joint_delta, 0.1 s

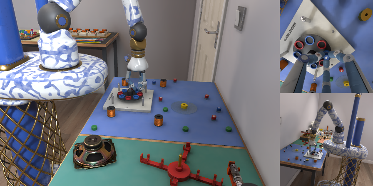R joints -54 40 -32 135 64 22 -47, 347 131 52, 0 -1 -100, 97 24 0, 12, tips 0 -13 146, 13 7 146, -12 7 146. Torso joints 580. Base. Camera 458 -787 471, -10 89 -44, 99 12 1

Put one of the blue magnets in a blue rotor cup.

R500500500500500500500488t500503499i497498499m503498499
